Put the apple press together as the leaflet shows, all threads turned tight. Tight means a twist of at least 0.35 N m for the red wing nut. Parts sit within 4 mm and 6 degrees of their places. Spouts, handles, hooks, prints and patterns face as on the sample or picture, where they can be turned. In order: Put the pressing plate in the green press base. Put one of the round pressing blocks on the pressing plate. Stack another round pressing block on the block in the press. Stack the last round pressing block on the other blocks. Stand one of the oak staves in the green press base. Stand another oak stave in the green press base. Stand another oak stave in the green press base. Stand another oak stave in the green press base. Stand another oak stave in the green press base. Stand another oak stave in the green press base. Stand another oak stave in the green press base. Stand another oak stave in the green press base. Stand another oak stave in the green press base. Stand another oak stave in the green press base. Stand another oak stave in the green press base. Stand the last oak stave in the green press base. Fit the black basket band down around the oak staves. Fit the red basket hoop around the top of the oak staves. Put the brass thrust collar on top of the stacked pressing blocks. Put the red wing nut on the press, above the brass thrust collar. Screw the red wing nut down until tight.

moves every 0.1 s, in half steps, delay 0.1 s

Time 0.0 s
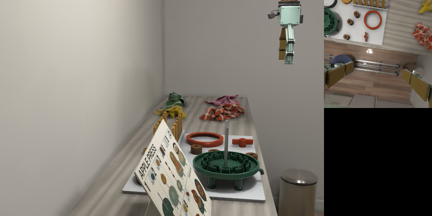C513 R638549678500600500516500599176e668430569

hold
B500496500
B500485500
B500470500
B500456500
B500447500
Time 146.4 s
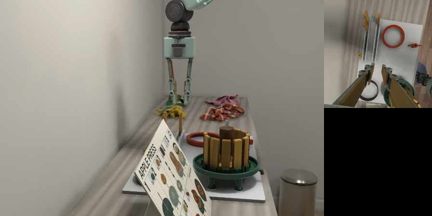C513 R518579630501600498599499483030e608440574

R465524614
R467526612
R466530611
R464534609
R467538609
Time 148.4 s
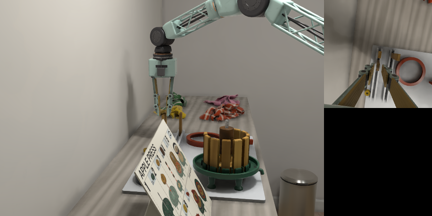C513 R502605683500600500599500484030e588485610

R500526500
R502512499
R500504500
hold
hold
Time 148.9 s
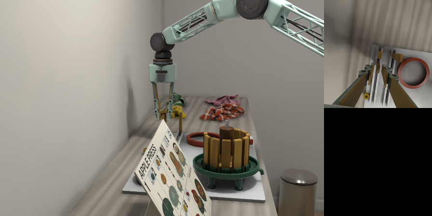C513 R502610683500600500599500484030e588487611

R500500500500500500470
hold
hold
hold
hold
hold
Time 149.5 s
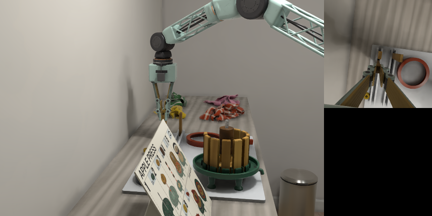C513 R502610683500600500599500484011e588487611

hold
hold
hold
R500494500
R500486500
R500466500
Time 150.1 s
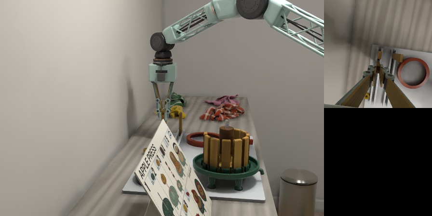C513 R502610683500600500599500484010e588487611

R502448499
R508428485500496500500
R517422467500492500500
R530420446500482500500
R538428431499472498500
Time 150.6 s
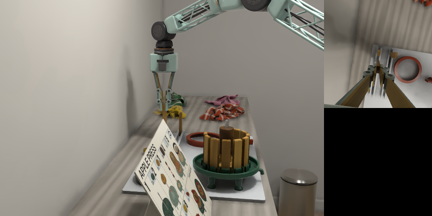C513 R503596680500600501599501486010e591478607

R543442424497464497500
R543450424497462497500
R542456422497462497500
R542458422496462495500
R542460422496462495500
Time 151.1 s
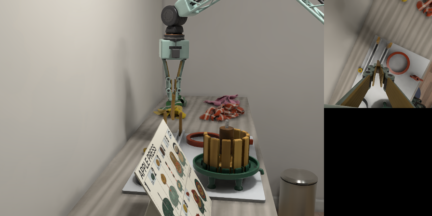C513 R514581661498600502599501516010e603454593

R542464422496460495500
R545464420497460497500
R545466420497462497500
R543468421497462497500
R542470420497460497500
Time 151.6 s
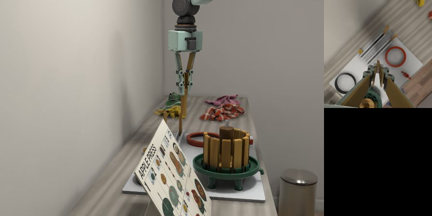C513 R525572641499600502587500549010e614438578

R543472418497460497500
R546474419497462497500
R545474420496462495500
R543476418496462495500
R545478417496460495500
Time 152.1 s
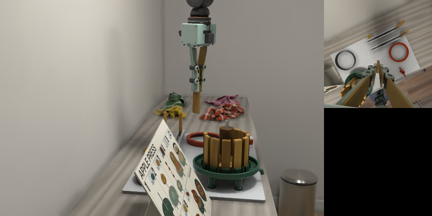C513 R536564620498600502566500575010e626425564

R546480416496460498500
R546482416496460498500
R545486417497462497500
R547490413497464497500
R548496409497466497500
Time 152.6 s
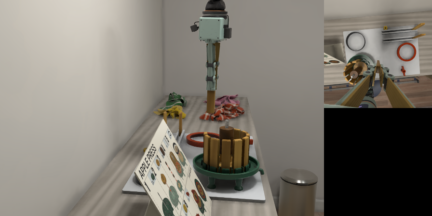C513 R548560599498600502536499593010e639416550

R546508416496474498500
R535522430496484498500
R520532459
R508534482
R500524497497500497500
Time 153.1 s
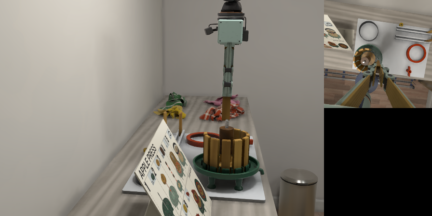C513 R558563580499600501517499599010e648411541

R500510500
hold
hold
R498516501
R498536501
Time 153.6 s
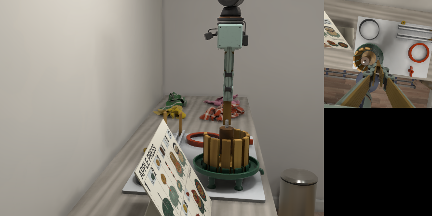C513 R558566580500600500517500599010e646412542

R498564501500498500500
R500582500
R500590500
R500586500
R500566500
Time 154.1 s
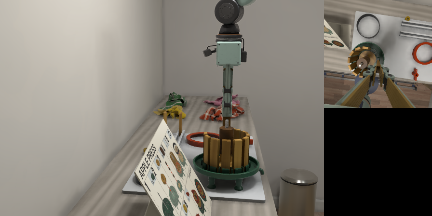C513 R558582580501600500516500599010e636416546

R500546500
R502532499
R500530500
R500524500
R500518500
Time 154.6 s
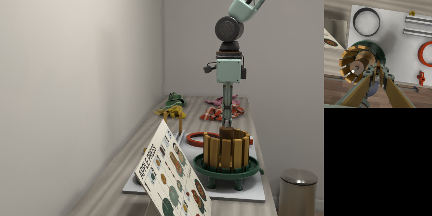C513 R558595580500600500516500599010e628420550

R500512500
R500510500
hold
hold
R500504500500500500512
hold
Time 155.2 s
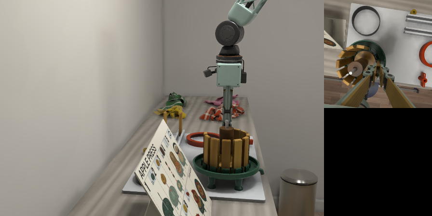C513 R558598580500600500516500599010e627421550

hold
hold
hold
hold
hold
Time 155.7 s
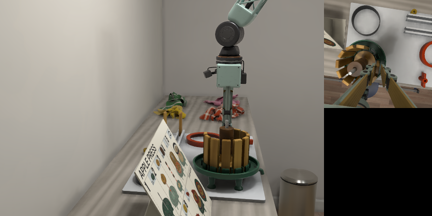C513 R558598580500600500516500599022e626422551

hold
hold
hold
hold
hold
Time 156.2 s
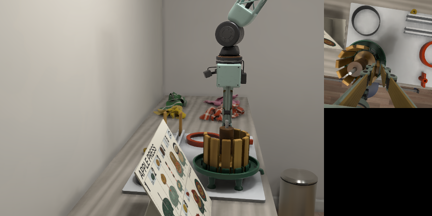C513 R558598580500600500516500599022e626422551

hold
hold
hold
hold
hold
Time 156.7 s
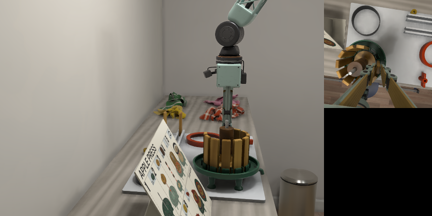C513 R558598580500600500516500599022e626422551

hold
R500484500
R500464500
R500438503
R496426511500502500508
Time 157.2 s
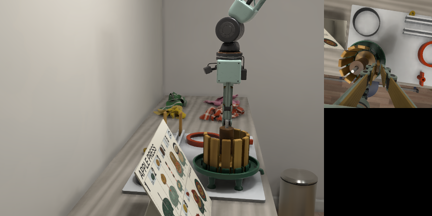C513 R558593580500600500516500599022e629420550

R490428538499508498500
R479444565499516498500
R470464588499528498500
R468478595500536500500
R470488597500540500500
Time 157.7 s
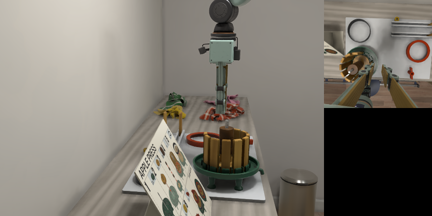C513 R553578594500600499530501595030e635418552

R471496596503540500500
R470498594503540500500
R470500594503542500500
R468504595503542500500
R471508593503540500500
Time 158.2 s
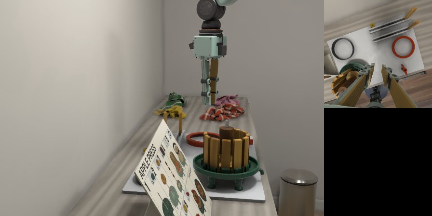C513 R546577618500600498562501578030e628424565

R471508593504540502500
R470510594504540502500
R470512594504540502500
R471516593504540502500
R471516593504540502500
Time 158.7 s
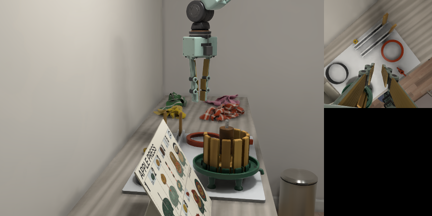C513 R538579642500600499586501552030e620434579

R471518593503540500500
R470520591503540500500
R470524591504542502500
R472524590504540502500
R472526590504540502500
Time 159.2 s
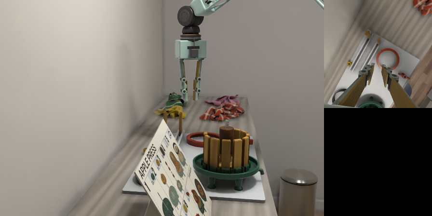C513 R531583665501600499598500518030e612448594

R470532594504540502500
R470538591504538502500
R470550588504530502500
R476558576504520502500
R482556547504510502500
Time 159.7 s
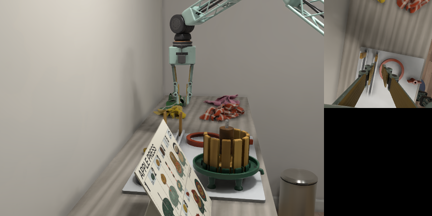C513 R524593688501600499599499487030e604467610

R491544521
R498524504
R500510500503500503500
hold
hold
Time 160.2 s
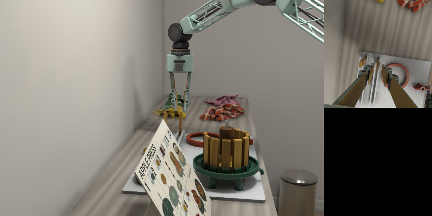C513 R522600692500600500599499484030e601475615

R502512499
R502524499
R501536502
R500540500
R500536500
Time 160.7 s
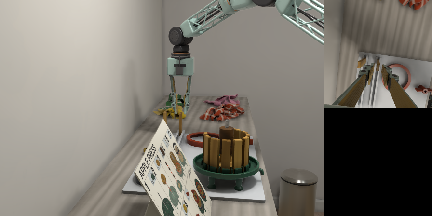C513 R522605692500600500599500484030e601476616

R500526500
R500512500501502502500
hold
hold
hold
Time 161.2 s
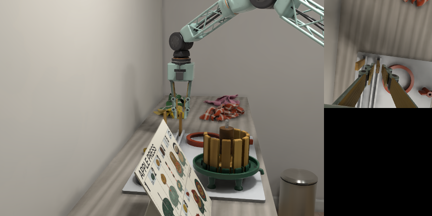C513 R523610692500600500599500483030e600478616

R498500501500500500470
hold
R500500500
hold
hold
hold
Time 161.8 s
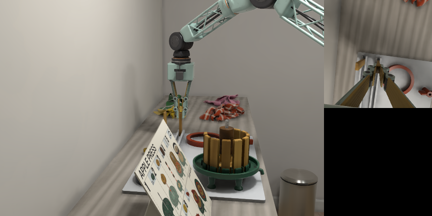C513 R522610692500600500599500483011e600478616

hold
hold
R500498500
R500494500
R500484500
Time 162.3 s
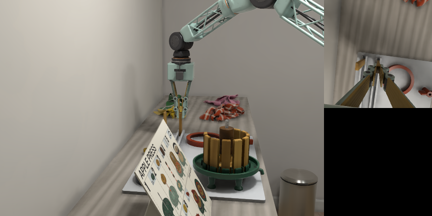C513 R522610692500600500599500483010e600478616

R500464500
R502442496
R505424478
R506418455499502498500
R511418427500508497500
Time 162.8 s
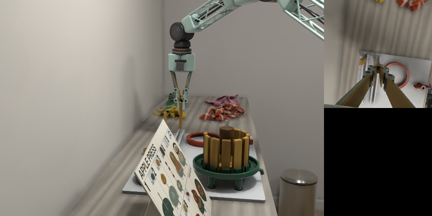C513 R523597690499600500599501483010e602472613

R514426409500512497500
R515438398499514498500
R515444395496514498500
R517450391495516497500
R519452389495516497500
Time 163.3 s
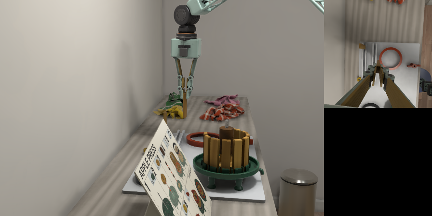C513 R527580666499600502596502472010e610451596

R517454388496516498500
R517458388496516498500
R518462385496516498500
R516464386497516497500
R518466385496516495500
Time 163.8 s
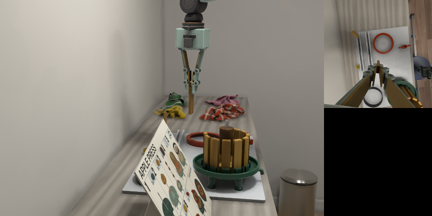C513 R531569637499600502591502458010e619434576

R516468384495514497500
R519470384496514498500
R519472384496516498500
R518476382496516498500
R517480381496516498500
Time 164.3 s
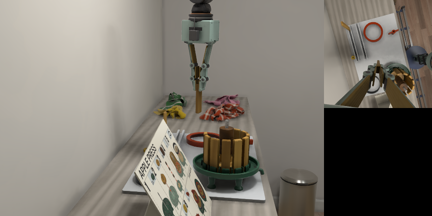C513 R536561607499600502584502446010e628423558

R518486379496516498500
R518492382496514498500
R515508395494510500500
R513522413
R507534447
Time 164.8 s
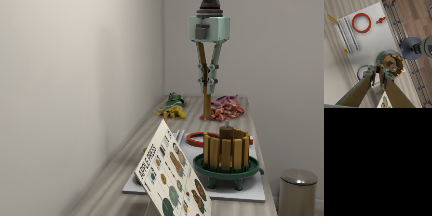C513 R541560579499600502577502437010e636416543

R502536475496500498500
R500524494
R499510498
hold
hold
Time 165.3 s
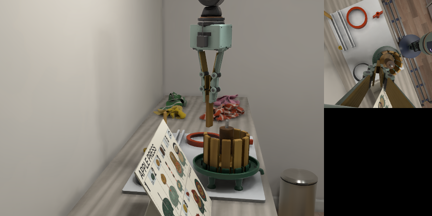C513 R541566574500600500577500436010e634416542

hold
hold
R501516502
R501536502
R498564501
R500582500
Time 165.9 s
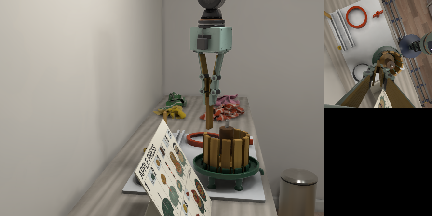C513 R541569574500600500577500437010e633417542

R500590500
R500584500
R500564500
R500548500
R502532499
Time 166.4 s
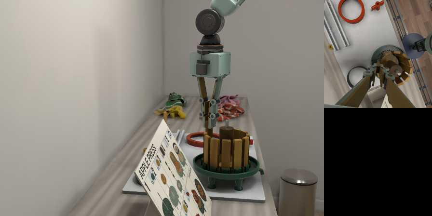C513 R541590574501600500577500437010e621423546

R502530499
R500524500
R500518500
R500512500
R500510500
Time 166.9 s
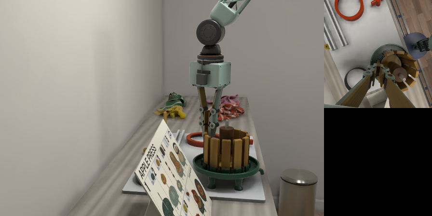C513 R541597574500600500577500437010e617426547

hold
hold
R500504500500502500512
hold
hold
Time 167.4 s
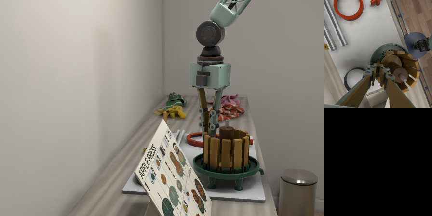C513 R541598574500600500577500436017e617426548

hold
hold
hold
R500482500
R500462500
R500438503
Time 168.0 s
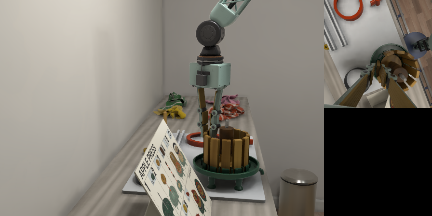C513 R541596574500600500577500436022e617426548

R496426511500498500508
R490430538
R481444567499496498500
R470464594499492498500
R466476608500488500500
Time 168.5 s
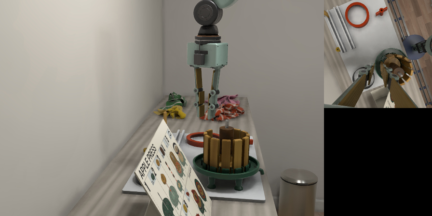C513 R538580583500600500578500438030e625422548

R465486616502484499500
R464494618502484499500
R464500618503484500500
R465504616504484502500
R465506616504484502500
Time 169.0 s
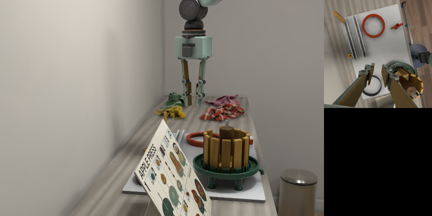C513 R530577612501600499586498449030e618429563

R464510618504484502500
R464512618504484502500
R464514615504484502500
R464516615504486502500
R465520616504486502500
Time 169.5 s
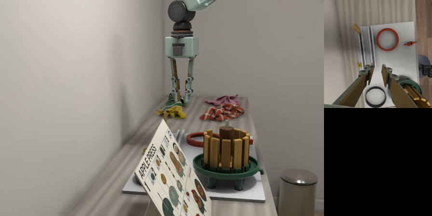C513 R521579641501600499592498461030e609442580

R464522615503484503500
R462526616503484503500
R464528615505484503500
R465530614505484503500
R466538611505486503500
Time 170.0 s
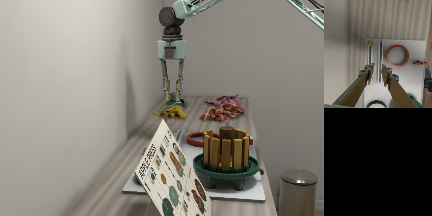C513 R512584670501600499597498474030e599462598

R466544611503486503500
R468554598503490503500
R474558583504494502500
R483556551
R491546523505498503500
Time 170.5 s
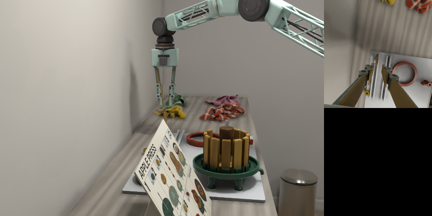C513 R504595694502600499599498483030e591489616

R497526505
hold
hold
hold
R500512500
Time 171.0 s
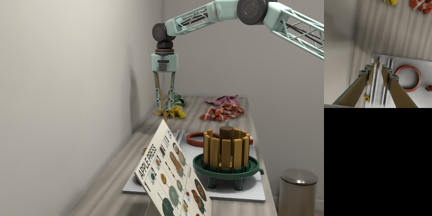C513 R504600695500600500599500484030e590492618

R500524500
R500536500
R500540500
R500536500
R500528500
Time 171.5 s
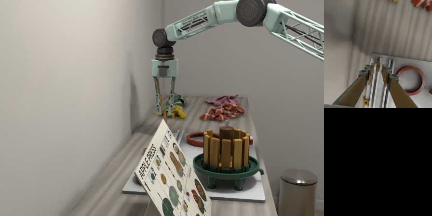C513 R504607695500600501599500484030e589494618

hold
hold
R500498500
R500500500
R500502500500500500470
hold
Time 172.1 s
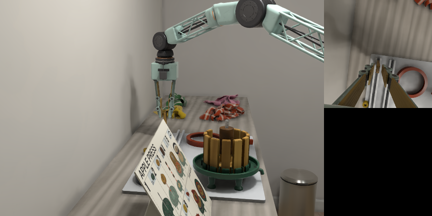C513 R504610695500600501599500484030e589495618

hold
hold
hold
hold
hold
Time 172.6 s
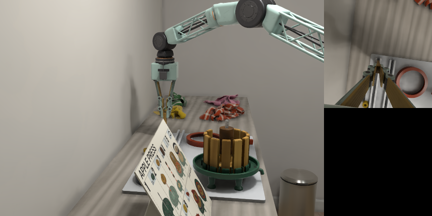C513 R504610695500600501599500484011e589495618

hold
R500498500
R500494500
R500486500
R500468500
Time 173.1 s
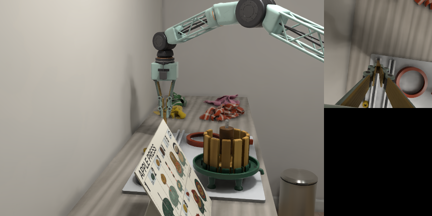C513 R504610695500600501599500484010e589495618

R500448497
R505428485500502500500
R513420466500506500500
R523420441499512498500
R530428422499518498500
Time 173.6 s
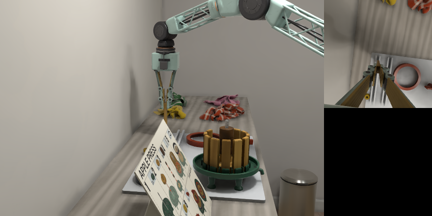C513 R505596692499600501598501482010e592485615

R536438409497524497500
R539442404497528497500
R539448404496530498500
R539452401496530498500
R541454400496530498500
